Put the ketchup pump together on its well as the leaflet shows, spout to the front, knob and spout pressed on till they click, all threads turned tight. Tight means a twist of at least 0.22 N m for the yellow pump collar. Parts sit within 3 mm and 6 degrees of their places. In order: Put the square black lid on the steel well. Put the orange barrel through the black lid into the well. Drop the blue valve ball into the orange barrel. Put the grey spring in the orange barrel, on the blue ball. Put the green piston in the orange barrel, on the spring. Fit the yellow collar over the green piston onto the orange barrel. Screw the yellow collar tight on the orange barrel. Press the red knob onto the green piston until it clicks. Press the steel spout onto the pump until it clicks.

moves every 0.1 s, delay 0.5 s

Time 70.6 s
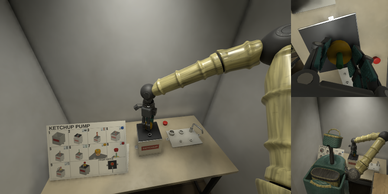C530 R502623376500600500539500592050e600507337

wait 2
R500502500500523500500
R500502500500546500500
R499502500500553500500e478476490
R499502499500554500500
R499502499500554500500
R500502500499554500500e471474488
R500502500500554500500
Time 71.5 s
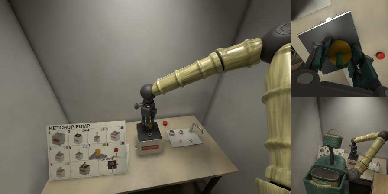C530 R502623376500600500560500580050e599505337

R500502500500554500500
R499502500500554500500
R499502500500552500500
R499502500500539500500
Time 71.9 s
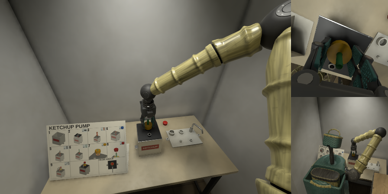C530 R502623376500600500599500512050e589495332

R499501500500525500500
R499501500500519500500e480491492
R499501500500518500500
R499501500500518500500
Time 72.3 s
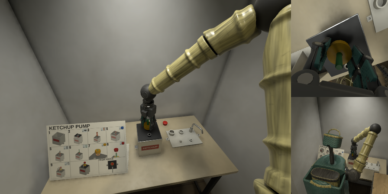C530 R502623376500600500577500436050e575484326

R499501500500520500500
R499501500500533500500
R499502500500546500500
R499502500500552499500
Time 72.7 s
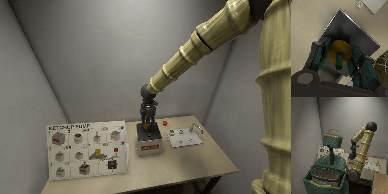C530 R502623376499600500546500411050e565478322

R499501500500550499500
R499501501500531499500
R499501501500511500500
hold
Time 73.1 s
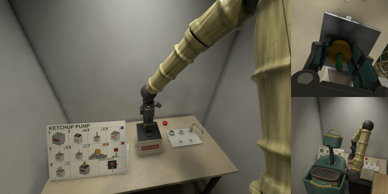C530 R502623376499600500505500400050e557475319

hold
R500500500500500500500
hold
hold
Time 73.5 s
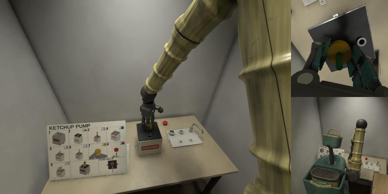C530 R503623376500600500449500414050e542471313

hold
R499501501500499500511
R499501501500495500500
R499501501500478500500
R499501500500459500500
R500500500500450500500
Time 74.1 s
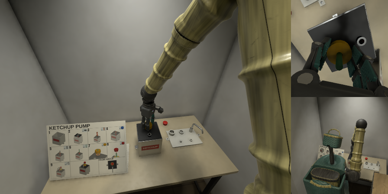C530 R502623376499600500448500414050e542471313

R501500500500448500500
R500500500500449500500
R500500499500449500500
R500500500500449500500
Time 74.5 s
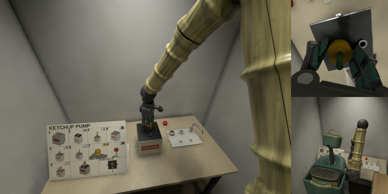C530 R502624376500600500470500405061e545472314

R500500500500449500500
R500500500500449500500e534522515
R500500500500449500500
R499500499500449500500
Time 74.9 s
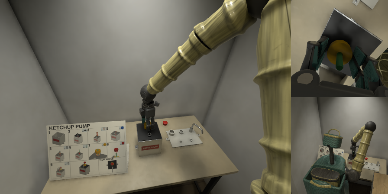C530 R502624376500600500546500411061e563478322

R499500500500449500500
R500500500500449500500
R500500500500449500500e523524510
R500500499500449500500
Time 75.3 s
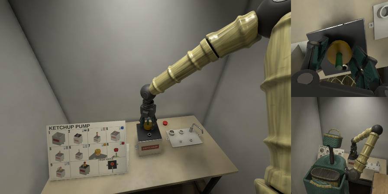C530 R502624376500600500595500470061e580487328

R499500499500448500500
R499500500499448500500
R500500500499449500500
R500500500500449501500
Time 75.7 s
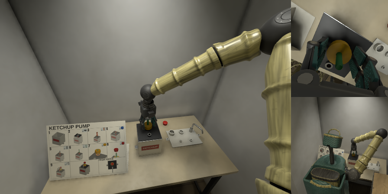C530 R502624376500600500589500546061e592498334

R499500499500449501500
R500500500500449500500
R499500500500449500500
R499500500500448500500
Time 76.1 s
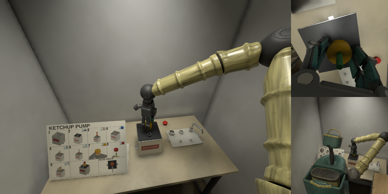C530 R502623376500600500530500595061e601508338

R500500500501448500500
R500500500501449500500
R500500499500449500500
R499500500500448500500
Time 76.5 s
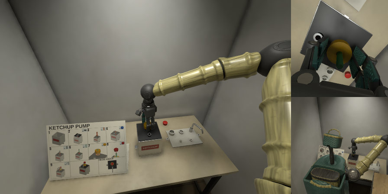C530 R502623376499600500454500589061e607517341

R499500500500449500500
R500500500500449499500
R500500499500452500500
R500500499500470500500
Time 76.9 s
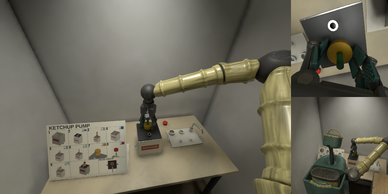C530 R502623376499600500405499530061e611525343

hold
R499500500500499500500
R499500500500500500500
hold
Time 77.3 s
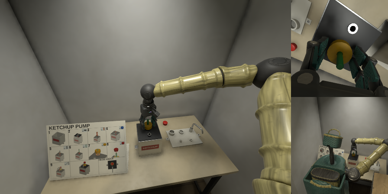C530 R502623376500600500411500455061e613531345

R500500500500500500487
hold
R499500500500504500500
R500500500500522500500
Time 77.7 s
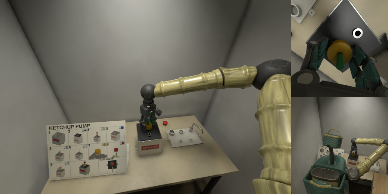C530 R502623376499600500420499440061e614533345

R500500500500540500500
R499500499500549500496
R499500500500551500500
R499500500500551500500
R500500500500551500500
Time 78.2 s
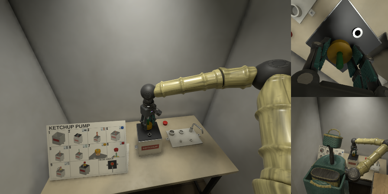C530 R502623376499600500419499442051e614532345

R500500500500551500500
R500500500500552500500
R499500500500553500500
R499500500499553500500
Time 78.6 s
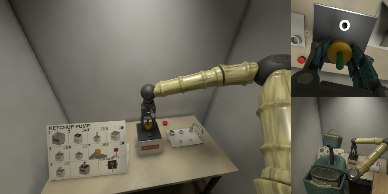C530 R502623376499600500400499506051e612527344

R499500500500553500500
R499500500500553500500
R499500500499553500500
R499500501499553500500
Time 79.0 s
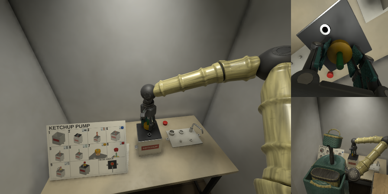C530 R502623376499600500434499575051e609520342

R500500501500553500500
R500500501500554500500e480474490
R500500501500554500500
R499500501500553500500
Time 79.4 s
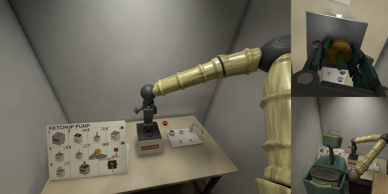C530 R502624376499600500508500600051e604512340

R499500501500553500500
R500500501500553500500
R500500500500553500500
R500500500500553500500e465473484
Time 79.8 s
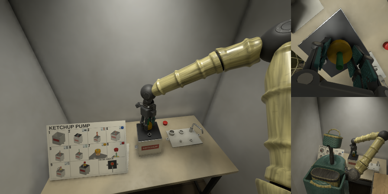C530 R502624376500600500578500563051e596503336

R499500500500553500500
R499500500501553499500
R500499500500553499500
R500499500500553500500
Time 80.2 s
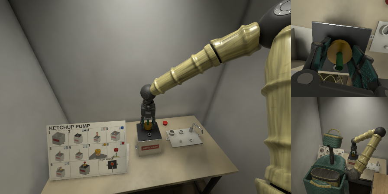C530 R502624376499600499599500487051e586492332

R500499500500553500500
R499499500500552499500
R499499500500537499500
R500499501500515500500
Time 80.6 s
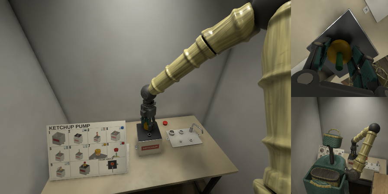C530 R502624376499600500559500419051e570481325

hold
R500499500500500500500
R499499500
hold
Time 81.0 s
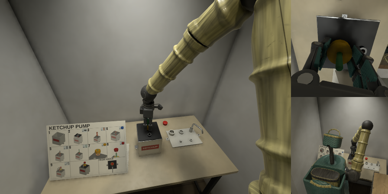C530 R502624376499600500482500402051e553474318

R500499500500499500510
hold
R500500500500496500500e512503505
R499500499500480500500e528509511
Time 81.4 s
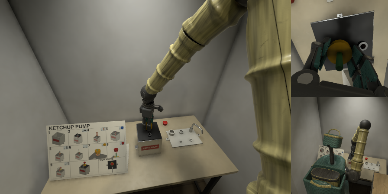C530 R502624376499600500468500405051e550473316

R500500500500464500500
R501501500500456500500
R500500500500451500500
R499500500500449500500
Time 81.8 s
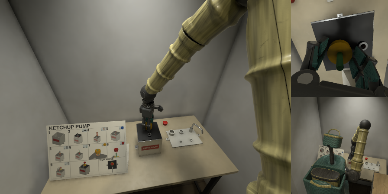C530 R502624376500600500469500405061e550473316

R500500500500449500500
R501501500500449500500
R500500500500449500500
R499500499500449500500e529523513
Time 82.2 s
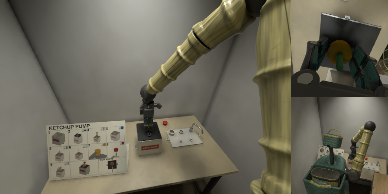C530 R502624376500600500515500401061e563478322

R499500499500449500500
R500500500500449500500
R500500500500449500500
R500500500500449500500
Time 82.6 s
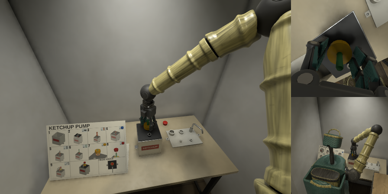C530 R502624376500600500580500441061e580488329

R499500500500449500500
R499500500500448500500
R500501499500448500500
R500500499499449500500
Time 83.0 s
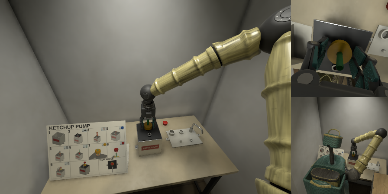C530 R502624376500600500599500515061e593499335

R499500500500449500500
R499500500500449500500
R500500500500449500500
R500500500500448500500
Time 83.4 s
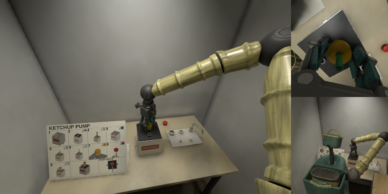C530 R502624376500600500560500580061e601509339

R499500500500448500500
R499500499500449500500
R500500499500449500500
R500500500500449500500
